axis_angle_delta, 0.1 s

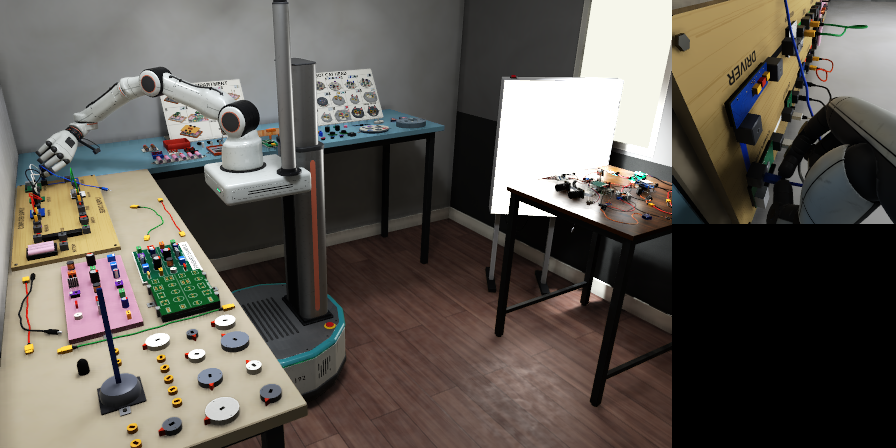R 743 -386 903, 83 2 -56, -1 100 3, 0, tips 24 53 155, 27 78 156, 9 64 89, -15 61 79, -31 60 72. Base. Camera 618 1889 1516, -41 -83 -39, -89 45 -2

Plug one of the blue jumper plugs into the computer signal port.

position: 0.1 0.0 -0.2; rotation: 0.35 -0.74 0.58 0.1; gripper: 0.1; thumb: 0.0 -0.3 0.0; index: 0.0 0.3 0.0; middle: 0.0 -0.1 0.0; ring: 0.0 0.0 0.0; little: 0.1 0.0 0.0
base: 0.0 0.0 0.0
